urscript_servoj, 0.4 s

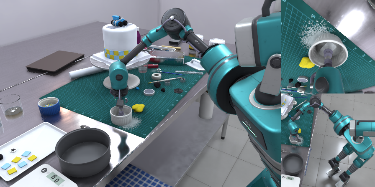R joints -11 130 -2 92 -51 50 -100, 419 -388 30, 0 0 -100, 99 17 -1, 0. Torso joints 400. Camera 460 470 597, -12 -87 -48, -99 15 -2
servoj([-0.1932, 2.2610, -0.0423, 1.6065, -0.8869, 0.8811, -1.7386])
rq_move(255)
set_torso([0.400])

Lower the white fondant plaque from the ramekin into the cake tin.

servoj([-0.2479, 2.2547, -0.0284, 1.6002, -0.8954, 0.8376, -1.7332])
